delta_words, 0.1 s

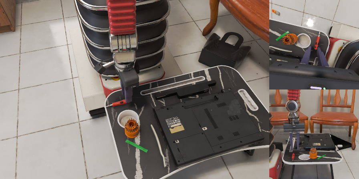R -36 701 508, 0 100 0, -36 0 93, 27. Camera 1023, -1 79 61, 100 1 0

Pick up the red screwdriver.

R left 12 down 12 away 6 cw 4
